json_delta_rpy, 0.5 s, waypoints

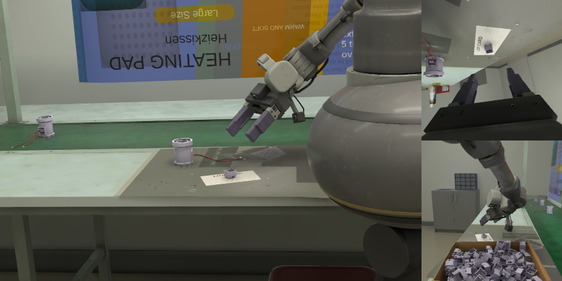R 536 -70 102, 4 80 -60, -100 4 0, 66. Camera -707 891 476, 79 -56 -24, -58 -81 -6

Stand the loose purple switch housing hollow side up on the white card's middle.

{"arm": {"position": {"x": -0.3, "y": -2.1, "z": 14.6}, "rotation": {"roll": 0.4, "pitch": 0.1, "yaw": 0.3}}}
